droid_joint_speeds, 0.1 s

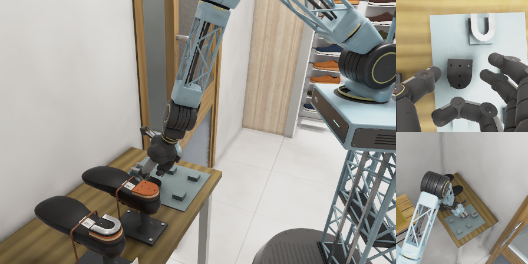R joints -15 51 1 112 84 -19 44, 732 102 68, 38 -21 -90, -43 -90 3, 65, tips 0 -47 176, 30 51 178, 0 41 178, -30 -25 119. Torso joints 607. Camera 514 920 648, 7 -89 -45, -100 -9 3

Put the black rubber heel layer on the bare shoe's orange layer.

[-0.03, 0.12, -0.03, -0.05, -0.23, 0.01, 0.25, 0.58, 0.000, 0.000, 0.000, 0.000, 0.000, 0.000, 0.000, 0.000, 0.000, 0.000, 0.000, 0.000, -0.003]
